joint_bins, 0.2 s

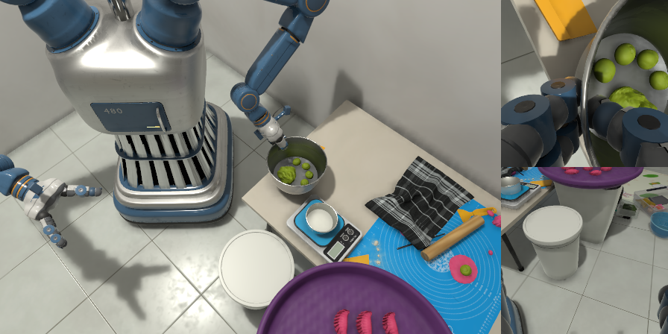R joints 73 88 44 105 -4 19 -33, 430 -116 246, 39 84 -37, 90 -43 -4, 115, tips 0 -72 116, 15 70 117, -15 70 117. L joints 110 89 26 123 -9 -75 91, 135 417 98, 20 53 -82, 83 35 43, 0, tips 0 10 115, 16 -7 119, -15 -11 121. Torso joints 6. Camera 736 310 1022, -49 0 -87, 2 100 0

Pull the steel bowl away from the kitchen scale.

128 128 128 128 128 128 128 255 128 128 128 128 128 128 128 128 128 126 135 127 127 125 123 129 0 128 128 128 128 128 128 128 128 128 128
